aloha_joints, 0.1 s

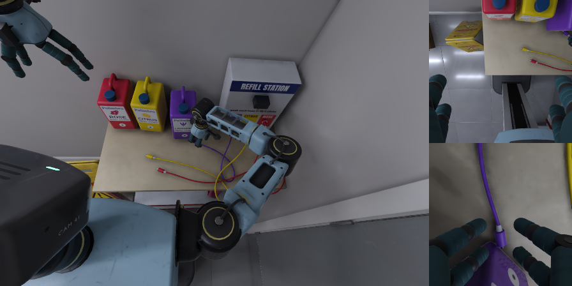R joints 77 51 -96 101 -101 76 88, 464 -219 66, 0 0 -100, -80 60 0, 28, tips 18 -22 131, 19 22 131, -19 22 131, -19 -22 131. L joints 153 26 -121 84 -37 101 -43, 415 131 488, 0 0 -100, 0 -100 0, 112, tips 19 66 131, 19 -66 131, -19 -66 131, -19 66 131. Torso joints 701. Base. Camera 56 -185 841, 45 -11 -89, -3 -99 11
[2.672, 0.457, -2.113, 1.469, -0.645, 1.756, -0.749, 1.00, 0.019, 0.066, 0.131, 0.019, -0.066, 0.131, -0.019, -0.066, 0.131, -0.019, 0.066, 0.131, 1.348, 0.898, -1.668, 1.770, -1.765, 1.332, 1.540, 0.25, 0.018, -0.022, 0.131, 0.019, 0.022, 0.131, -0.019, 0.022, 0.131, -0.019, -0.022, 0.131, 0.701, 0.000, 0.000, 0.000]

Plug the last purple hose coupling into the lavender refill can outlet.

[2.672, 0.459, -2.114, 1.473, -0.646, 1.753, -0.747, 1.00, 0.019, 0.066, 0.131, 0.019, -0.066, 0.131, -0.019, -0.066, 0.131, -0.019, 0.066, 0.131, 1.294, 0.866, -1.704, 1.717, -1.810, 1.256, 1.604, 0.25, 0.018, -0.022, 0.131, 0.019, 0.021, 0.131, -0.019, 0.022, 0.131, -0.019, -0.022, 0.131, 0.702, 0.000, 0.000, 0.000]
